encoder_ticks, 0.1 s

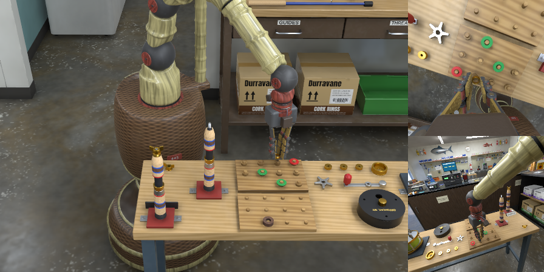R joints -25 12 32 84 0 51 23, 565 251 65, 1 0 -100, 3 -100 0, 19. Torso joints 52. Base. Camera 1798 -462 1153, -76 28 -59, 34 94 0
1763,2180,2410,3008,2047,2629,2314,19,52,0,0,2048

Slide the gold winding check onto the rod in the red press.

1782,2155,2389,3011,2047,2674,2295,15,52,0,0,2048
